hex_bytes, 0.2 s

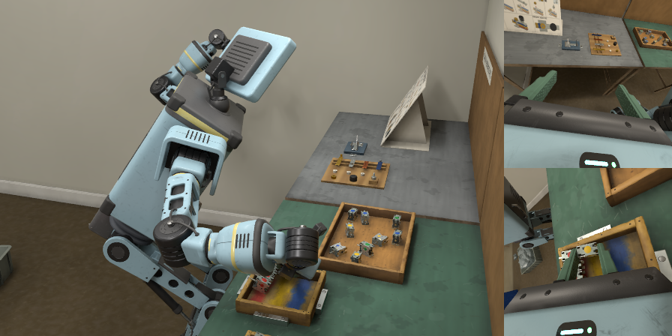R 82 745 1147, -9 71 70, 87 39 -29, 35. L 3 489 2208, 71 56 -43, -53 1 -85, 110. Base. Camera 791, 0 38 92, 100 1 0

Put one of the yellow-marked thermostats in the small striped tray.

7E08018348008008008BE800800800800800800000800800800
